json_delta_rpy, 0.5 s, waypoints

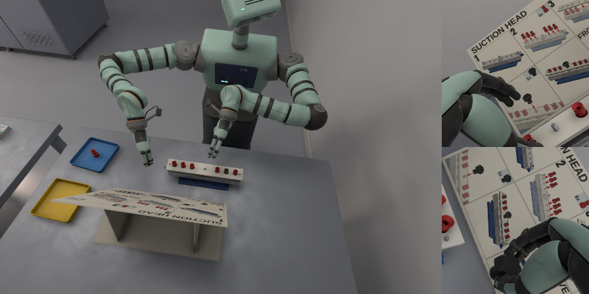R 582 -266 988, 15 -3 -99, 89 43 12, 24, tips 12 20 104, 20 55 105, 5 56 105. L 520 -44 1011, 36 -23 -91, -93 -4 -36, 59, tips 13 -3 104, 20 -75 106, 5 -75 105. Base. Camera 936 2 1611, -58 -3 -81, -12 99 6

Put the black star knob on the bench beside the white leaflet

{"right": {"position": {"x": 5.8, "y": -42.5, "z": -60.1}, "rotation": {"roll": 2.1, "pitch": 8.8, "yaw": -22.8}, "grip": 0.11, "thumb": {"thumb_x": 2.6, "thumb_y": 21.6, "thumb_z": -6.6}, "index": {"index_x": -1.9, "index_y": -11.5, "index_z": -3.9}, "middle": {"middle_x": -0.4, "middle_y": -10.3, "middle_z": -4.2}}, "left": {"position": {"x": 0.0, "y": 0.2, "z": 0.1}, "grip": 0.74, "thumb": {"thumb_x": 0.2, "thumb_y": 0.4, "thumb_z": 0.0}, "index": {"index_x": 0.0, "index_y": -0.2, "index_z": 0.0}, "middle": {"middle_x": 0.0, "middle_y": 0.6, "middle_z": 0.2}}, "base": {"forward": 0.0, "left": 0.1, "turn_left": 0.0}}
